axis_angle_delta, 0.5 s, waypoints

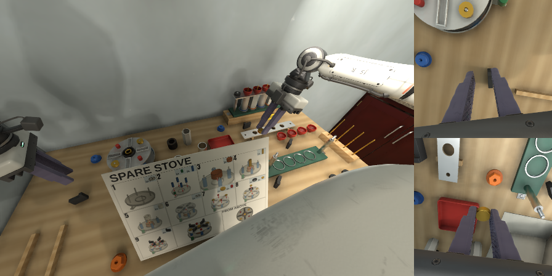R 413 -398 973, 2 30 -95, -100 7 1, 23. L 505 296 960, 2 -8 -100, -98 -20 -1, 28. Base. Head -24 49. Camera 142 -32 1368, 60 -27 -75, -41 -91 0

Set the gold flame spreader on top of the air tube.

right position: 4.0 12.2 -0.1; rotation: 0.08 -0.03 -1.00 7.7; gripper: 0.0
left position: -1.8 3.7 -6.2; rotation: -0.13 0.03 -0.99 5.8
base: 0.0 0.0 0.0
